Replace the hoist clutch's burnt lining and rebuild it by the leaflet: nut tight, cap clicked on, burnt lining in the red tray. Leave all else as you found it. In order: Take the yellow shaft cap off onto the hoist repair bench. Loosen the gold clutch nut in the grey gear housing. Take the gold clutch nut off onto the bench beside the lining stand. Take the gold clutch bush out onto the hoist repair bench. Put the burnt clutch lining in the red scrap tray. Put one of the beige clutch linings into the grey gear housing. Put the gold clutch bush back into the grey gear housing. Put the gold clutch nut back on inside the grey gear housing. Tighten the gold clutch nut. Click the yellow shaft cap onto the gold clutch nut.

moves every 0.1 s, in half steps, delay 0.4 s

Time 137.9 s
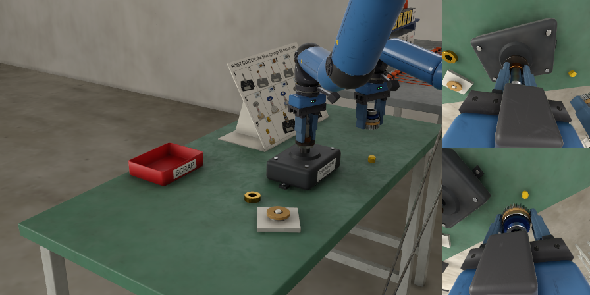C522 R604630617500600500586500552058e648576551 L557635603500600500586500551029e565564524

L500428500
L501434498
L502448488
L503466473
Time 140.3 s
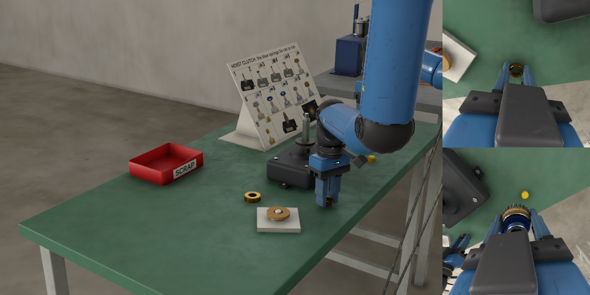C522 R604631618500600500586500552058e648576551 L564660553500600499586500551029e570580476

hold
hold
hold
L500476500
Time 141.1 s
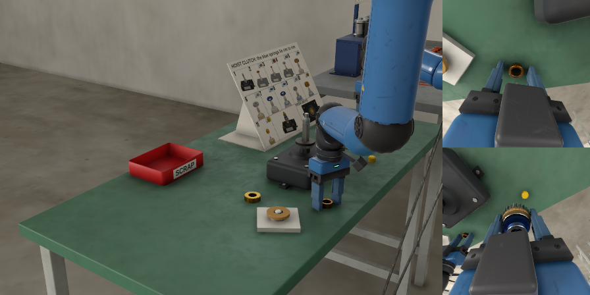C522 R604631617500600500586500552058e648576551 L564659553500600500586500551052e570580476

L492418556500500500504
L491424564
L490430568500500500504
L490436575
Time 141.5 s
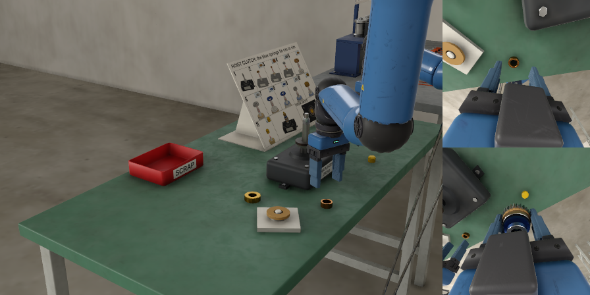C522 R604630617500600500586500552058e648576551 L563642559500600500586500551061e570580480

L488442580500500500504
L488450587
L489462589500500500504
L488476585
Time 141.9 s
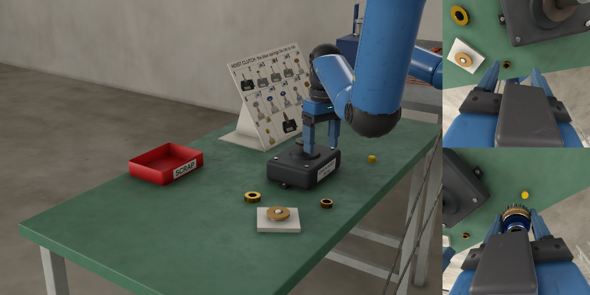C522 R604630617500600500586500552058e648576551 L560626575500600500586500551069e568577496

L489492576
L492510554
L496528530
L498548512
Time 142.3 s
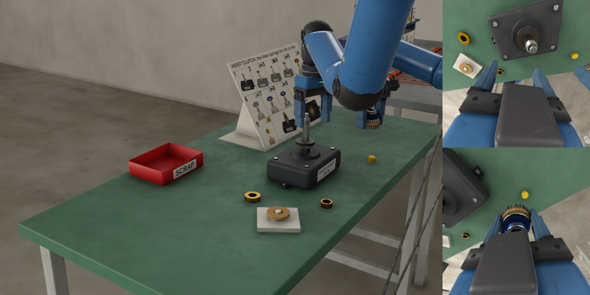C522 R604630617500600500586500552058e648576551 L558617594500600500586500551077e566569516

L500560500
L501560498
L501552498
L501536498
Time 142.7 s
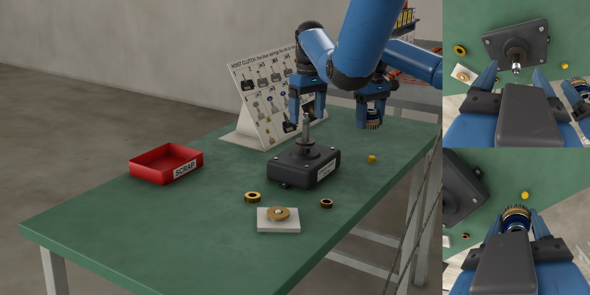C522 R604631618500600500586500552058e648576551 L556624603500600500586500551077e565564524

L501522498
L501510498
L501502498
hold
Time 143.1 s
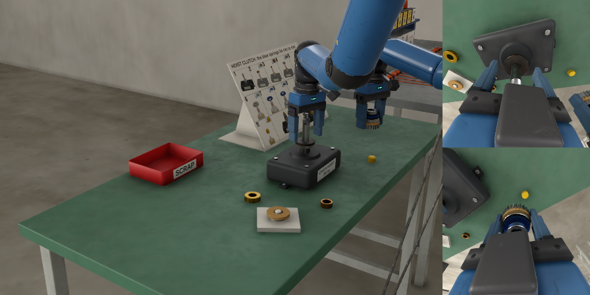C522 R604630617500600500586500552058e648576551 L556635603500600500586500551077e565564524

L501500498500500500460
L500500500500500500460
L500498500500500500460
hold
L501498498500500500460
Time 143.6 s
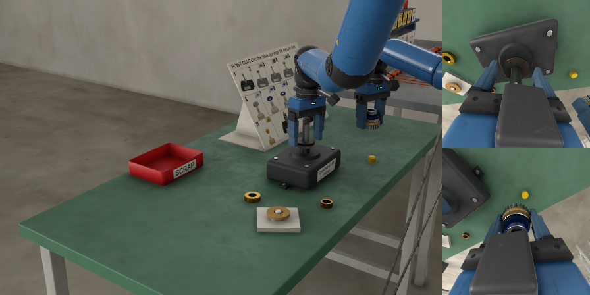C522 R604630617500600500586500552058e648576551 L556637603500600500586500551077e565564524

L501498498500500500460
L501500498500500500490
L500500500500500500490
L500498500500500500490
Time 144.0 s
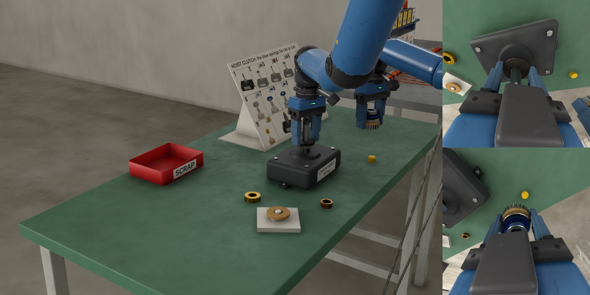C522 R604630617500600500586500552058e648576551 L556637603500600500586500551054e565564524

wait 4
L501476498
L501452498
L501440498
L500432500
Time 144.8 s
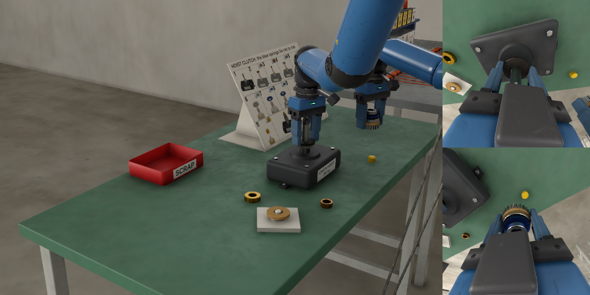C522 R604630617500600500586500552058e648576551 L556637603500600500586500551054e565564525

L500430500
L498432499
L492442497
L483452494502500501500
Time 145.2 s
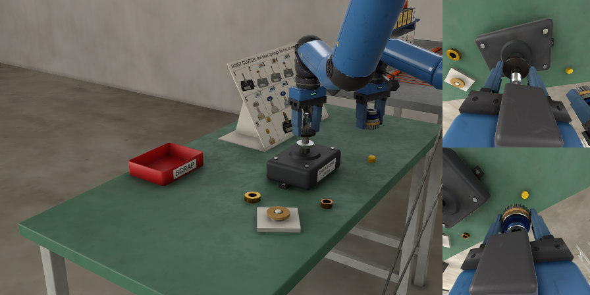C522 R604630617500600500586500552058e648576551 L556626603500600500586500551054e565565523

L458462488503500503500
L430470481
L413482477503500503500
L405496474504500506500
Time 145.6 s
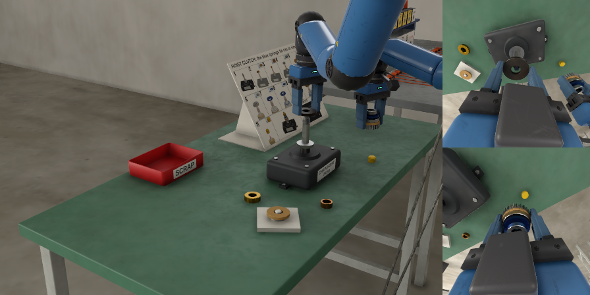C522 R604631618500600500586500552058e648576551 L555611602500600501586500551054e564564523

L401506473504500506500
L401512475504498506500
L405516476504500506500
L407522475504500506500
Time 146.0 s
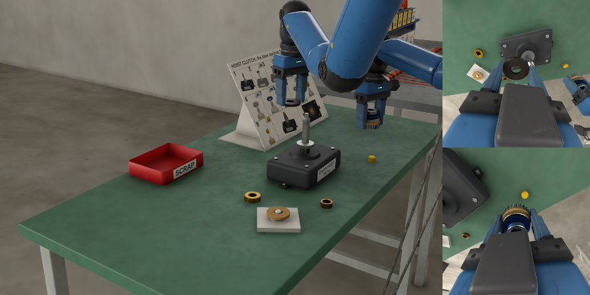C522 R604630617500600500586500552058e648576551 L539607599498600503586500551054e558566520

L405526474504500506500
L405528474504500506500
L406528477504500506500
L406528477507500504500
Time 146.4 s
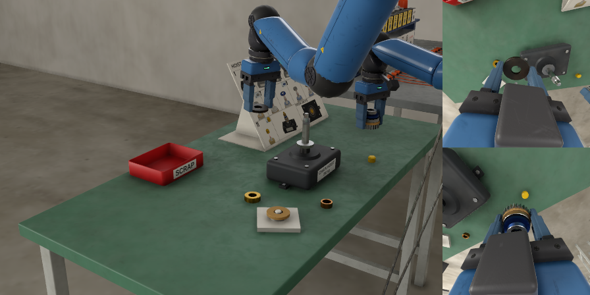C522 R604630617500600500586500552058e648576551 L517610593494600506586502551054e551566517

L407528475507500504500
L407528475504500506500
L408524478504500506500
L415520478504500506500
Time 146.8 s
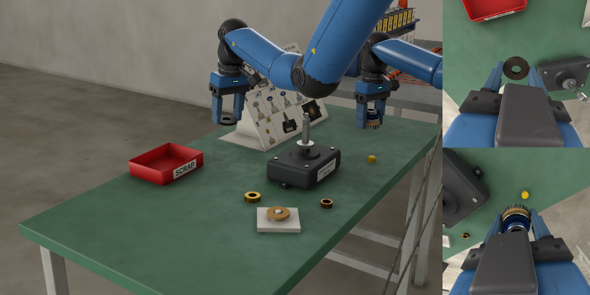C522 R604630617500600500586500552058e648576551 L493618587490599511586503551054e543565514

L432514481
L454508487503498503500
L477502494
hold
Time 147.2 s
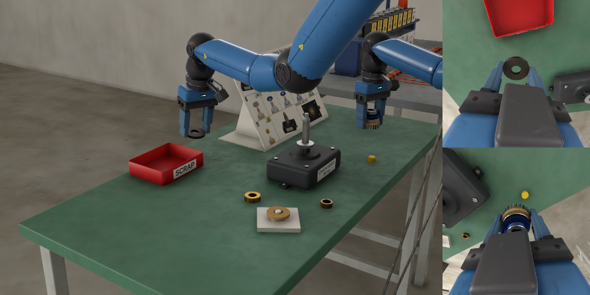C522 R604630617500600500586500552058e648576551 L475623583488598513586504551054e534561514

hold
L503498499
hold
B504502497
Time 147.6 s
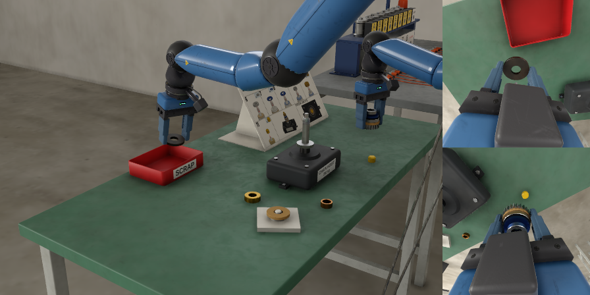C522 R604630617500600500586500552058e648576551 L466625580486598515585504552054e530559514

B510505493
B517507489
B523509486
B526511484
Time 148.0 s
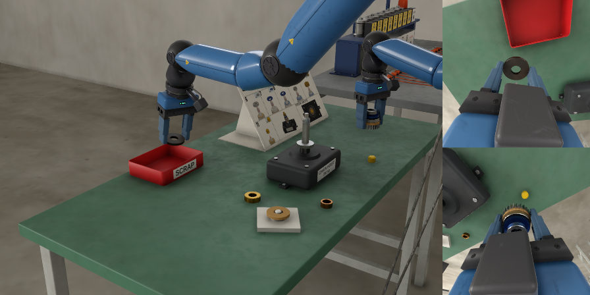C522 R604630618500600500586500551058e648576551 L467625581486598515586505552054e530559515

B528512483
B527511483
B524510484
B519508487
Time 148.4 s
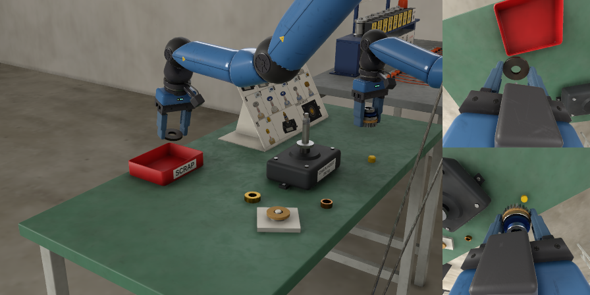C522 R602630625500600500588500548058e643576556 L462625594486598516588505548054e523559525

B514506491
hold
hold
hold
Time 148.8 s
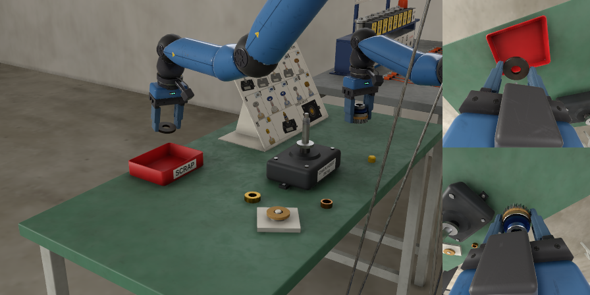C522 R599631633500600500590500544058e637576562 L458626608487598516590504544054e516559537

hold
hold
hold
hold
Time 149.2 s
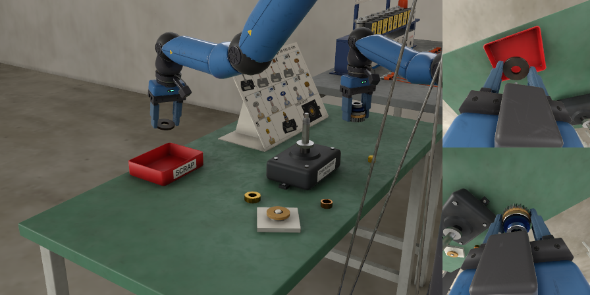C522 R599631634500600500590500543058e636576563 L458625611487598516590505543054e515559539

R500502500 L500506500
R501516498e500518500 L501516498e500518500
R501532496e500536500 L501532496e500536500
R501542498e500542500 L501544498e500542500
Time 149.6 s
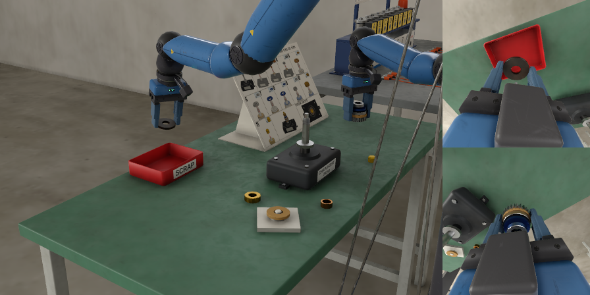C522 R599630634500600500590500543058e636576563 L458625611487598516590505543054e515559539

R500542500e500540500 L500546500e499540502
R500540500e500540500 L499542502e500540500
R500538500e500540500 L500540500e500540500
R501536498e500540500 L501538498e500540500
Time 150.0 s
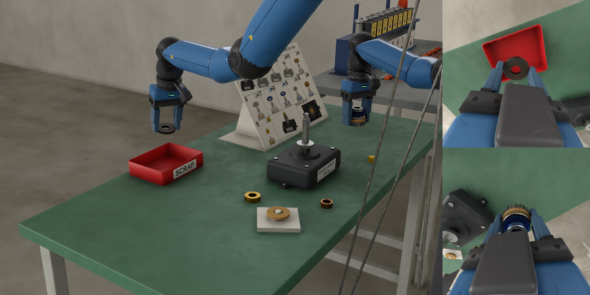C522 R599636634500600500590500543058e636582563 L458631611487598516590505543054e515565539

R501530498e500540500 L501534498e500540500
R501518498e499538502 L501522498e501540498
hold
hold
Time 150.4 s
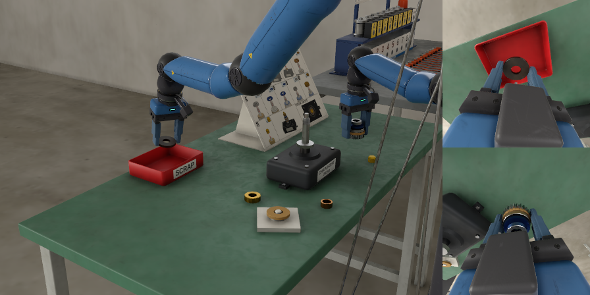C522 R599648634500600500590500543058e636591563 L458642611487598516590505543054e515574539

hold
hold
hold
L503522499
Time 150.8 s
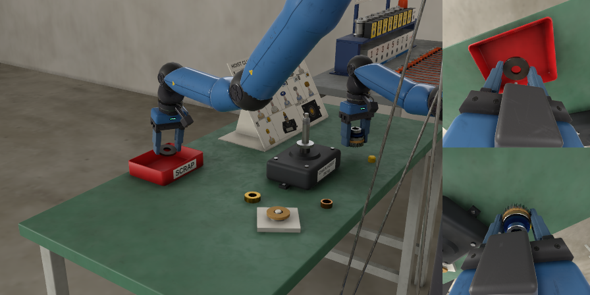C522 R599650634500600500590500543058e636596563 L458645611487598516590505543054e515579539

L505542497
R500498500 L503548499
L501544498
L501532498
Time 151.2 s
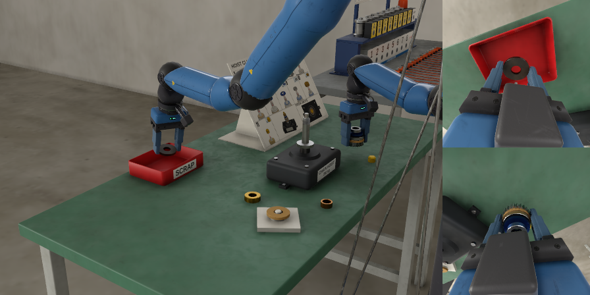C522 R599650634500600500590500543058e636596563 L458649611487598516590504543054e515579539

L501520498500500500514
L501508498
hold
hold
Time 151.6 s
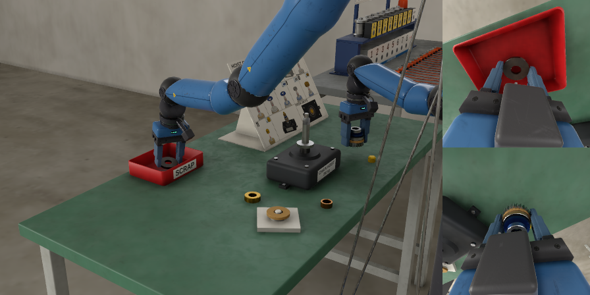C522 R599651634500600500590500543058e636596563 L459657611487598516590505543054e514577540

L500500500
hold
hold
hold
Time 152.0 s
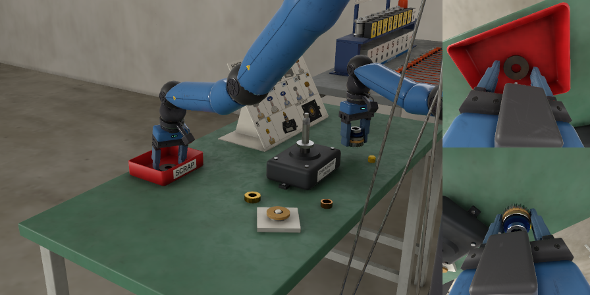C522 R599650634500600500590500543058e636596563 L459658610487598516590505543068e513577541

L501476498
L504450495
L515438486498500499500
L530436474495500496503
L548446457493500496500
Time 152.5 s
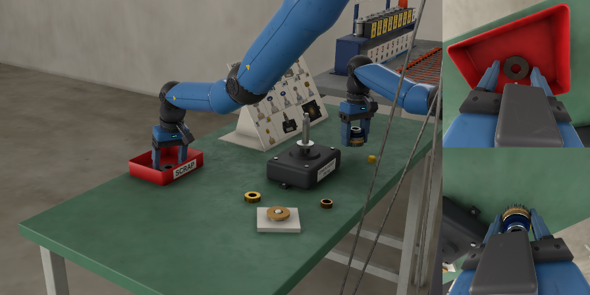C522 R599651634500600500590500543058e636596563 L459656611487598516590505543068e514577540

L565460444493500496504
L575480434494500494500
L579494429494500494500
L581506428493500496500
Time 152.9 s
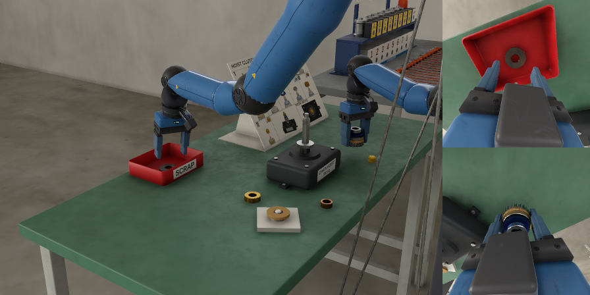C522 R599651634500600500590500543058e636596563 L463644607489598514590504543068e520584534

L579512429493500496500
L579516429494500494500
L579520429494502494504
L579522429493502496500
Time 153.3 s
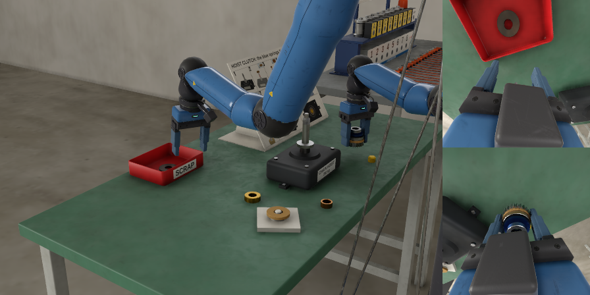C522 R599651634500600500590500543058e636596563 L480640592492599510590503543072e532594520

L579520429493500496505
L575516433494500494500
L570512435494500494506
L555508449
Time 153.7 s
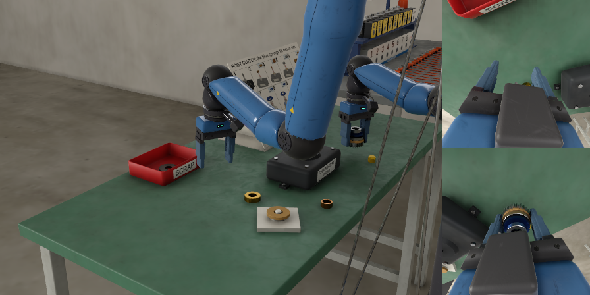C522 R599651634500600500590500543058e636596563 L500644575496600505591502542072e544599505

L539504465497500497500
L520502484
L506502496
hold
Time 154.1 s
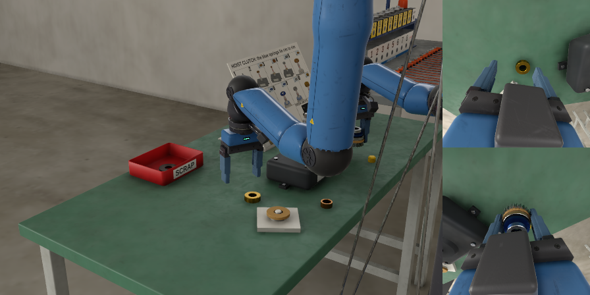C522 R599650634500600500590500543058e636596563 L513647562499600501591501542078e552600491

hold
L500498500
R501486498e500490500 L501488498e500490500
R501470498e500474500 L501474498e500474500
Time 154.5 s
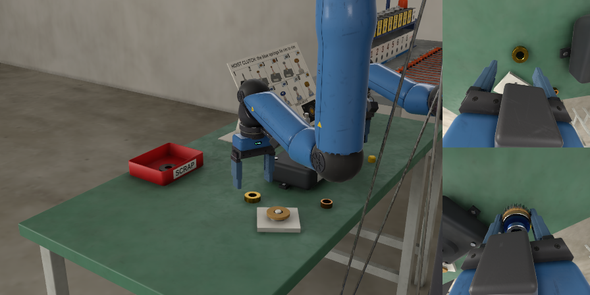C522 R599651634500600500590500543058e636596563 L517648559500600500591500542078e554600489

R500456500e500462500 L501460498e500462500
R500448500e499458502 L500450500e499460502
R500446500e499460502 L500450500e499460502
R501454498e500460500 L501458498e500460500
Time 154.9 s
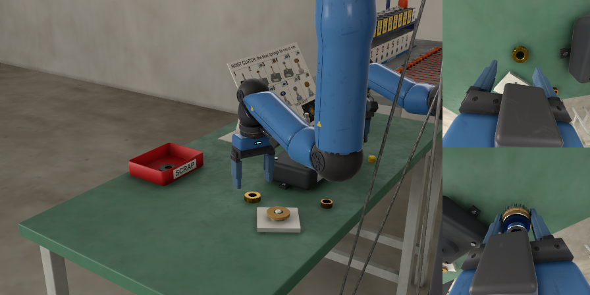C522 R599648634500600500590500543058e636593563 L517645559500600500591500542078e554597489

R501458498e500460500 L501460498e500460500
R500460500e500460500 L500462500e500460500
R500468500e500460500 L500472500e501460498
Re500476500 L501488498e501474498
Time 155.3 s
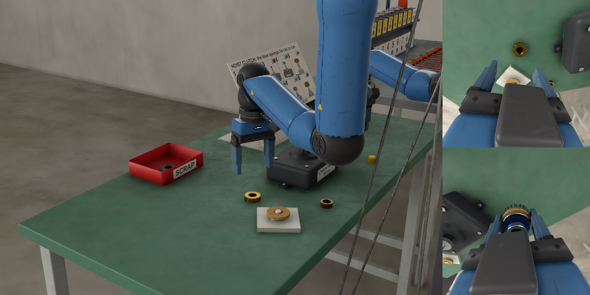C522 R599637634500600500590500543058e636584563 L517634559500600500591500542078e553588489

hold
hold
hold
hold
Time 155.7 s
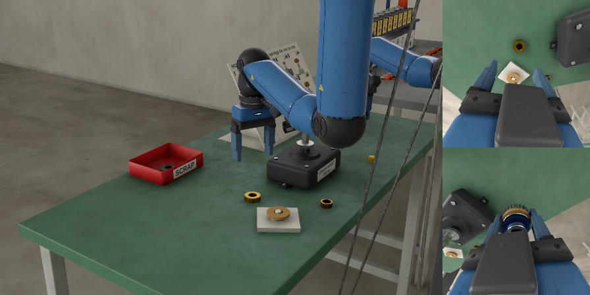C522 R599631634500600500590500543058e636576563 L517628559500600500591500542078e554580489

B496498502
B486494508
B473488517
B464483523
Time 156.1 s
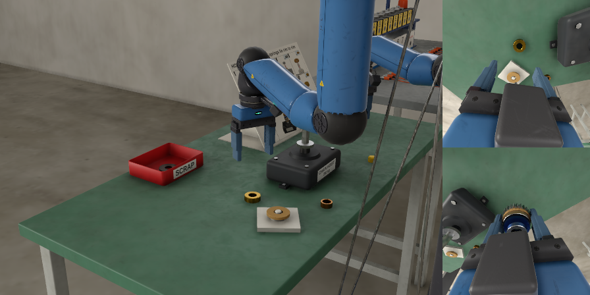C522 R599631634500600500590500543058e636576563 L517628559500600500591500542078e554580489

B460481524
B462483522
B471487518
L494502506 B485493510
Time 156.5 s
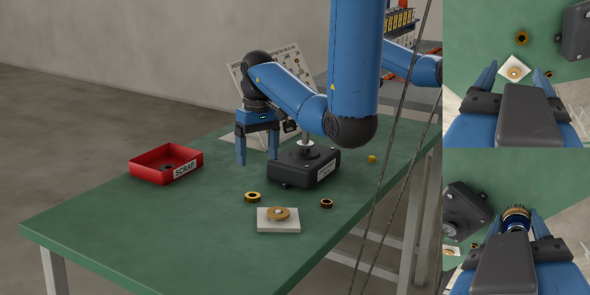C522 R600632627501600500588500547058e642576557 L522629548501600499589500546078e563580479

hold
hold
hold
hold
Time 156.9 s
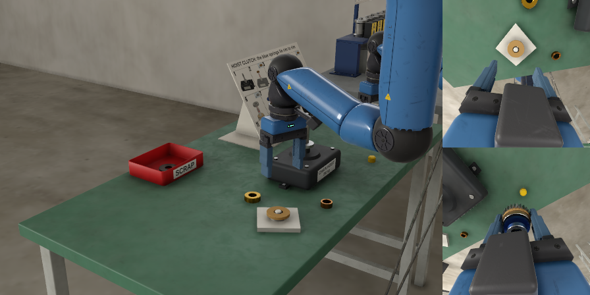C522 R607630615499600501586500552058e650577549 L534627532499600501586500551078e575580467

hold
hold
hold
hold
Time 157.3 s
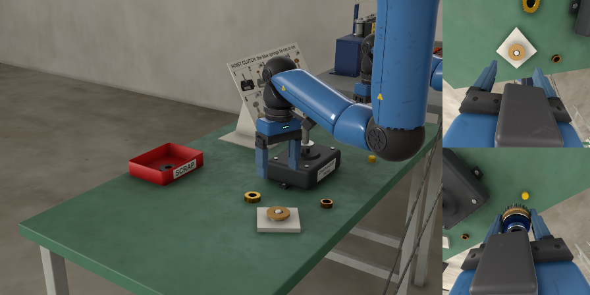C522 R604632618501600500586500552058e649576550 L530629535501600500586500551078e574580468

hold
L497504503 B500500500
R501496498 L497518501
L495534503
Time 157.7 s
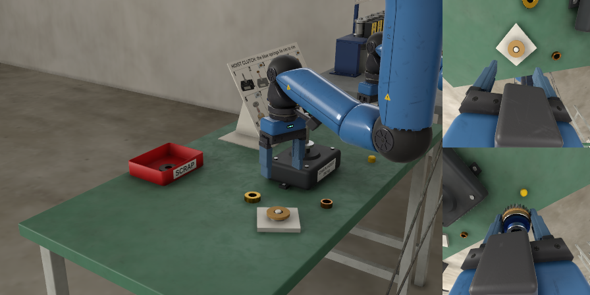C522 R606631616500600500586500552058e650576550 L532628534500600500586500551078e575580468

L497548501
L500560500
L498570499
L497572501
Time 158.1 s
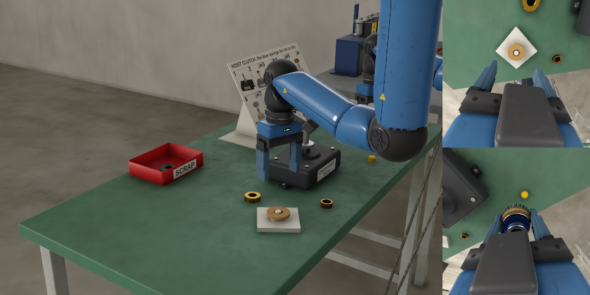C522 R606631616500600500586500552058e649576550 L531634535500600500586500551078e574580468

L500560500
L501544498
L501528498
L501518498
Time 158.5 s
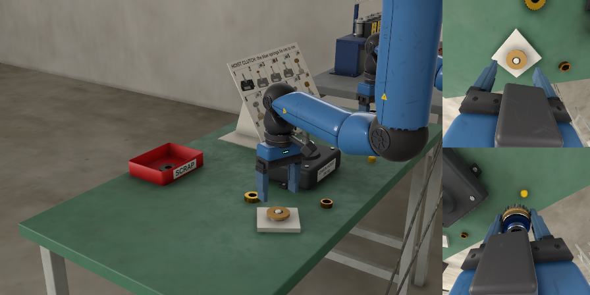C522 R605631617500600500586500552058e650577550 L530649535500600499586500551078e574581469

L500508500
L500502500
hold
L501500498500500500460
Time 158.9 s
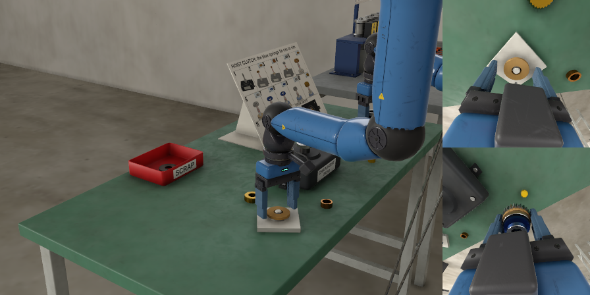C522 R606631616500600500586500552058e650576550 L531656535500600500586500551078e573581470

L501498498500500500460
L501498498500500500460
L500500500500500500460
L500500500500500500460
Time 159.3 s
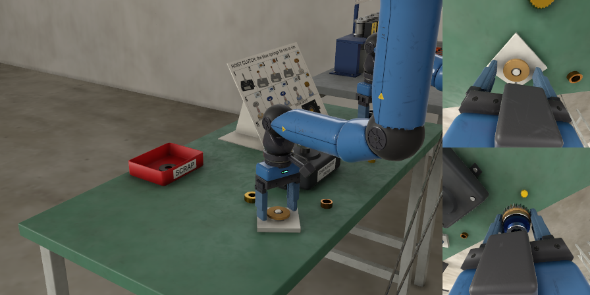C522 R606631617500600500586500552058e650576550 L530656535500600500586500551078e573581470

L500500500500500500490
L500500500500500500490
L501500498500500500490
hold
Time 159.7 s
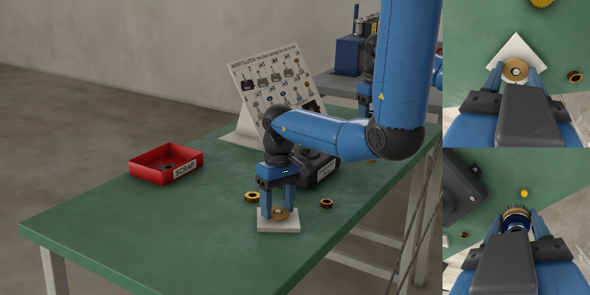C522 R606631617500600500586500552058e650576550 L530656535500600500586500551055e573581470

hold
hold
L500500500
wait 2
L500478500
L501456503
L507438517
L514428534
L519426549
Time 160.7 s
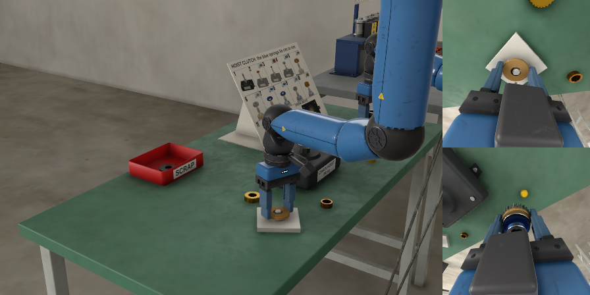C522 R606631616500600500586500552058e650577550 L531655535500600500586500551055e574581469

L524428561
L526432568
L526436572
L528442575
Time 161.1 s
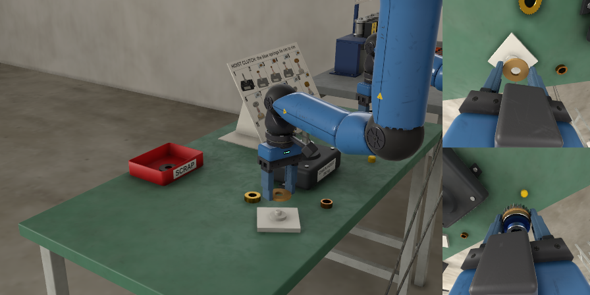C522 R606631616500600500586500552058e650576550 L533641540500600500586500551055e572581472

L529444577
L529448577
L530452580
L531458582
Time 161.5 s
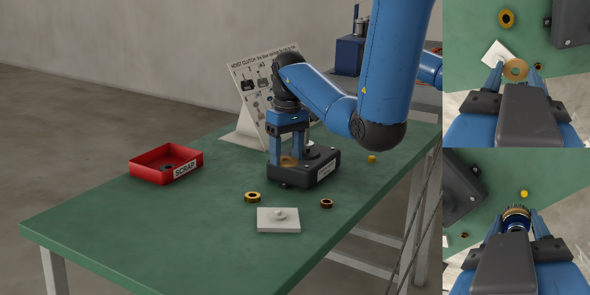C522 R606631617500600500586500552058e650576550 L538626556500600500586500551055e567580485

L531462584
L532470587
L533478589
L531490584
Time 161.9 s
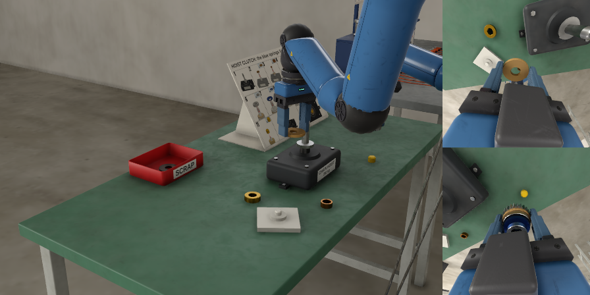C522 R606631616500600500586500552058e650576550 L545615574500600499586500551055e565575502

L526502572
L519516551
L510522527
L504516508
